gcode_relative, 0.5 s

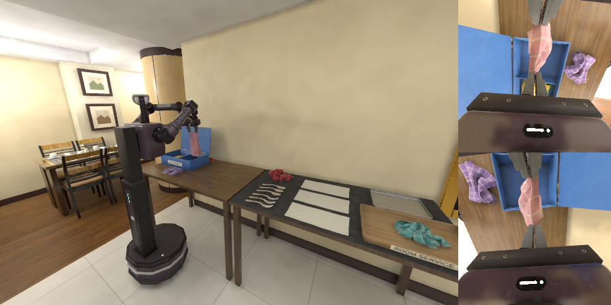R 564 -50 402, 20 12 -97, 98 0 20, 4. L 565 55 402, 20 -12 -97, -98 0 -21, 3. Base. Camera -720 -1323 656, 80 54 -26, 56 -83 -3

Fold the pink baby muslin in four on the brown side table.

T1 G91 G1 X0.2 Y-1.3 Z-0.3 A0.0 B0.0 C0.0 S0.0
T2 G91 G1 X0.3 Y-1.2 Z-0.1 A0.0 B0.0 C0.0 S4.5
M100 (base) -57.2 -126.4 0.0
